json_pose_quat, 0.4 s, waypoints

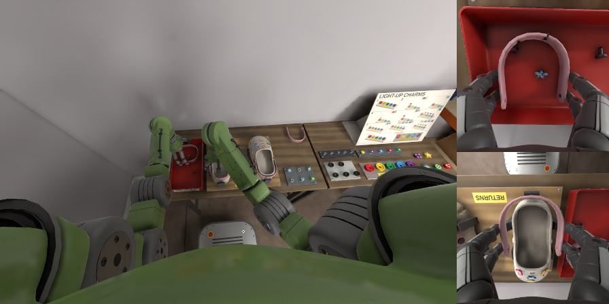R 410 9 114, 0 -1 -100, -1 100 -1, 98, tips 19 -59 147, 18 56 147, -18 56 147, -18 -59 146. L 547 208 16, 0 -17 -98, -100 2 0, 111, tips 19 64 147, 18 -62 147, -18 -63 146, -18 64 147. Base. Head -5 60. Camera 100 -4 776, 50 -4 -87, -9 -100 0
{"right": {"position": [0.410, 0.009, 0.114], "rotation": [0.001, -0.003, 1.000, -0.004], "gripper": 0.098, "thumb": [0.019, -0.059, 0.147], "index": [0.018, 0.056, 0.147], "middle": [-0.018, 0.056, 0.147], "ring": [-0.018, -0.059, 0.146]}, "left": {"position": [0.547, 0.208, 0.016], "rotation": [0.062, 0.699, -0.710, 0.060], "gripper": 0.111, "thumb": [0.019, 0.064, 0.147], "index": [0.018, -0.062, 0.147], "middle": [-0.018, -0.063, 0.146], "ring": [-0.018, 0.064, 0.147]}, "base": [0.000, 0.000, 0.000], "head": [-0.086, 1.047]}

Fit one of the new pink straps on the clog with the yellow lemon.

{"right": {"position": [0.410, 0.008, 0.111], "rotation": [0.001, -0.004, 1.000, -0.002], "gripper": 0.084, "thumb": [0.019, -0.047, 0.148], "index": [0.018, 0.036, 0.147], "middle": [-0.018, 0.035, 0.148], "ring": [-0.018, -0.035, 0.147]}, "left": {"position": [0.547, 0.207, 0.016], "thumb": [0.019, 0.063, 0.147], "index": [0.018, -0.063, 0.146], "middle": [-0.018, -0.064, 0.146], "ring": [-0.018, 0.063, 0.147]}, "head": [-0.083, 1.046]}
